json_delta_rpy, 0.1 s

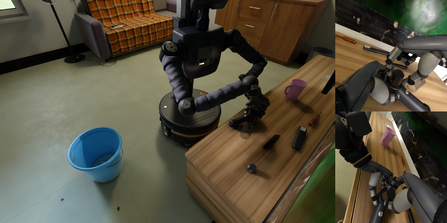R 475 102 546, -1 -1 -100, 34 94 -1, 29, tips 15 24 125, 24 68 126, 6 68 126, -10 40 66, -21 40 59. L 476 103 505, 44 -75 -50, -86 -51 0, 46, tips 15 -14 124, 21 -74 126, 4 -76 125, -12 -74 122, -27 -72 109. Base. Camera 858 -634 1171, -66 32 -68, 46 89 -2

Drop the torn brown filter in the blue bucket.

{"right": {"grip": 0.12, "thumb": {"thumb_x": 0.6, "thumb_y": 8.2, "thumb_z": -4.6}, "index": {"index_x": -0.9, "index_y": -4.3, "index_z": -1.7}, "middle": {"middle_x": -0.5, "middle_y": -4.3, "middle_z": -2.3}}, "left": {"grip": 0.33}}
